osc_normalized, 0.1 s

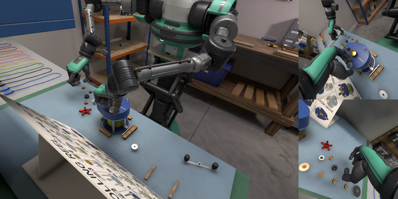R 492 -234 94, 1 0 -100, 100 -1 1, 19, tips 17 24 106, 17 71 107, 7 43 74, -10 40 66, -21 39 59. L 562 53 152, -2 -3 -100, 33 94 -3, 26, tips 15 -26 124, 24 -67 125, 6 -68 125, -10 -40 66, -21 -39 59. Base. Camera 857 358 525, -70 -38 -60, -56 82 12

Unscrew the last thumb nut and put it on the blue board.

[0.000, 0.000, 0.000, 0.000, 0.000, 0.000, 0.62, 0.000, 0.000, 0.000, 0.000, 0.000, 0.000, 0.000, 0.000, 0.000, 0.000, 0.000, 0.000, 0.000, 0.000, 0.000, 0.000, 0.000, 0.000, 0.000, 0.000, 0.000, 0.55, -0.001, -0.026, 0.000, 0.000, 0.019, 0.000, 0.000, 0.019, 0.000, 0.000, 0.000, 0.000, 0.000, 0.000, 0.000, 0.000, 0.000, 0.000]
